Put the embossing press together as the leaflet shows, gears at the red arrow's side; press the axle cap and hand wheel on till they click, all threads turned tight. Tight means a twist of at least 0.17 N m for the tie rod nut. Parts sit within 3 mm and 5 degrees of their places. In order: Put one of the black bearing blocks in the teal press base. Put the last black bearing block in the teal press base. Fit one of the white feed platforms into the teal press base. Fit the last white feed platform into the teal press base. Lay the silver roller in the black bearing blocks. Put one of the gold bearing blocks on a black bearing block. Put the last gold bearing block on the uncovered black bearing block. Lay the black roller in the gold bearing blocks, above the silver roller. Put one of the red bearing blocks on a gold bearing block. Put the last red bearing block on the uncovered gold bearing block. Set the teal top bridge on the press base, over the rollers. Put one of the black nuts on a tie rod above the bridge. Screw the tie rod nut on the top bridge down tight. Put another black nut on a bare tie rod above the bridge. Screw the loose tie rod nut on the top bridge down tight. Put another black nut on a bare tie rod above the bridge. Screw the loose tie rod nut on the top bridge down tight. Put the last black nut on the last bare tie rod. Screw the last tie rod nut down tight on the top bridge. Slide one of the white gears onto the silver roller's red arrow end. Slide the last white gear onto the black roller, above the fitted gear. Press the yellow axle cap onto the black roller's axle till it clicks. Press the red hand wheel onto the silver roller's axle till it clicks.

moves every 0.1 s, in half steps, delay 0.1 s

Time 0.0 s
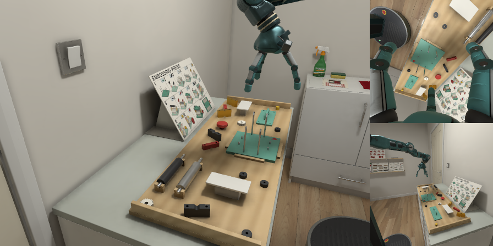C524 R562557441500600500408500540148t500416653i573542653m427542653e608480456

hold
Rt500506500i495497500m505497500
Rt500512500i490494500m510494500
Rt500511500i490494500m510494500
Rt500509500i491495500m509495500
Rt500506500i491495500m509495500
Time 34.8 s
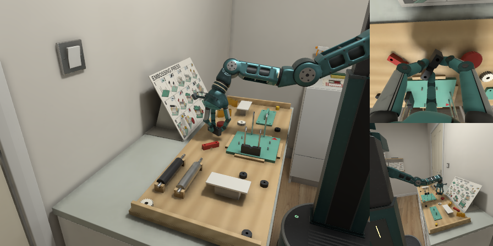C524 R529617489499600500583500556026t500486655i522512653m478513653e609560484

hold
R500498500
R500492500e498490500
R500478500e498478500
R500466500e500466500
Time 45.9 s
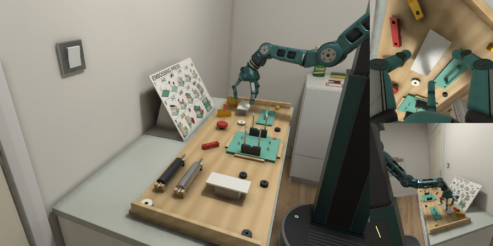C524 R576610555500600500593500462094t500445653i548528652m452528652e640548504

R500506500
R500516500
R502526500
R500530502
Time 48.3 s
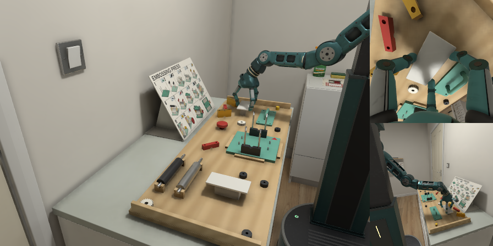C524 R576618555500600500593500462076t500458653i542524653m458524653e639547504

R502470500
R506454499
R511444495
R515444493
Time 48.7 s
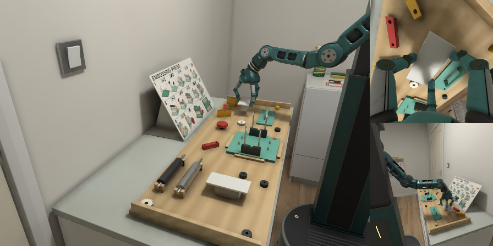C524 R577609555500600500593500462076t500458653i542524653m458524653e642549503

R515456493
R508476497
hold
R500498500
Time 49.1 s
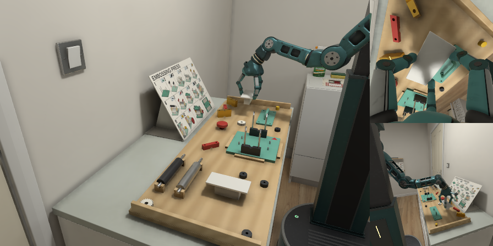C524 R579603554500600500593500462076t500458653i542524653m458524653e643551502

hold
R500498500500502500500
B506500500
R500500500 B516500500
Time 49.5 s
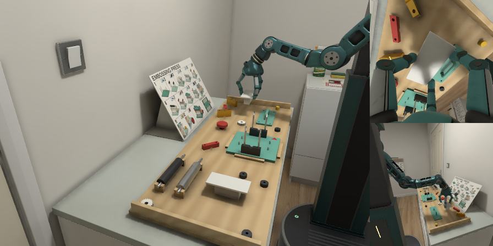C524 R579603554500600500592500461076t500458653i542524653m458524653e643550501

B527500500
B536500500
B545500499
B553500499
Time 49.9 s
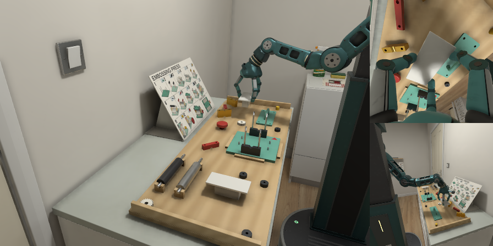C524 R574603543500600500592500461076t500458653i542524653m458524653e639550492

B560500499
B563500500
B565500500
B566500499
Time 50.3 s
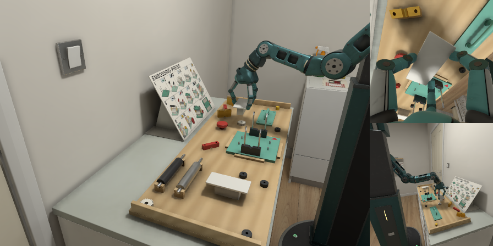C524 R562603515500600500592500461076t500458653i542524653m458524653e626550462

B564500499
B560500499
B554500499
B548500499
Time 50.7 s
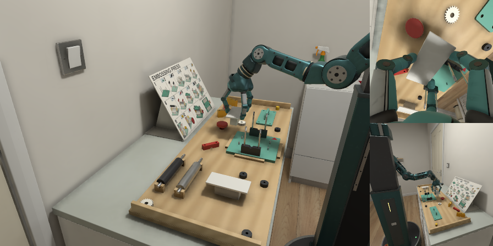C524 R551603490500600500592500461076t500458653i542524653m458524653e615550438

B539500500
B529500500
B519500500
hold
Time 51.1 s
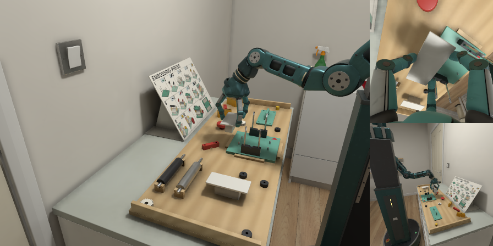C524 R545603477500600500592500461076t500458653i542524653m458524653e609550425

hold
hold
hold
hold
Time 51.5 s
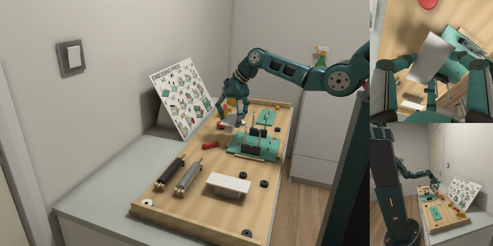C524 R546603478500600500592500461076t500458653i542524653m458524653e609550425

hold
R509476495
R521450492
R531434489500502500500
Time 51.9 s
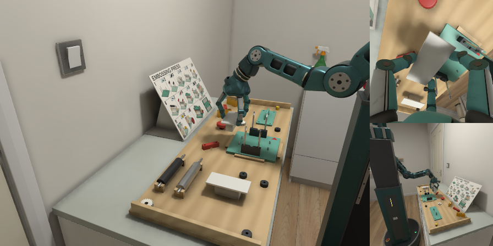C524 R548598477500600500592500461076t500458653i542524653m458524653e611551424

R536436485
R534472483
R528518485498502500500
R517560492
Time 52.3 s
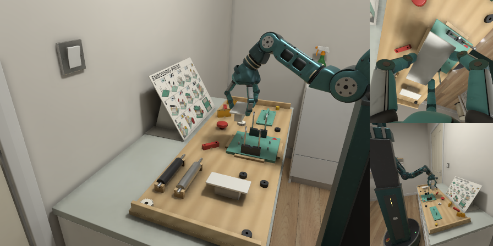C524 R555592474500600500592500460076t500458653i542524653m458524653e615555421

R504584498
R500580500
R500562500
R500534500502500500500
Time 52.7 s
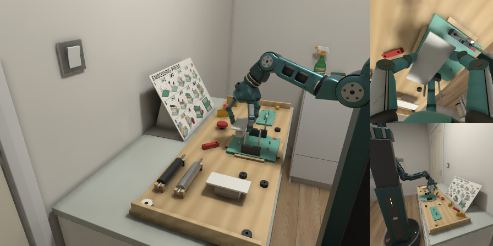C524 R555609474500600499591500460076t500458653i542524653m458524653e617557419

hold
hold
hold
R502506502
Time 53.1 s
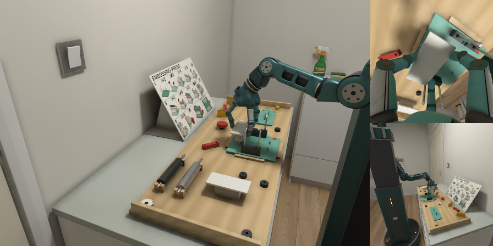C524 R555610474500600500591500460076t500458653i542524653m458524653e617557419

R504510504
R502510504
R500510502
R500508500
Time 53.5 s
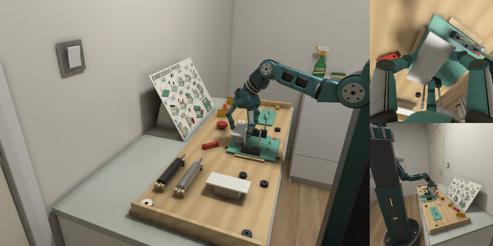C524 R556613474500600500591500459076t500458653i542524653m458524653e618557419

R502506500
hold
R500500500
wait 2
R500502500
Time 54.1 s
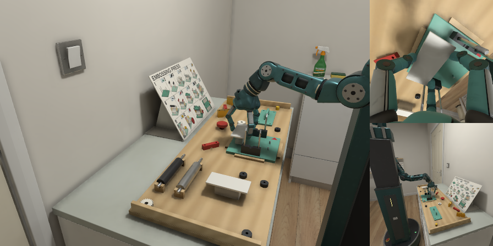C524 R556614474500600500591500460076t500458653i542524653m458524653e618557419

R500506500
R500508500
R500508500
hold
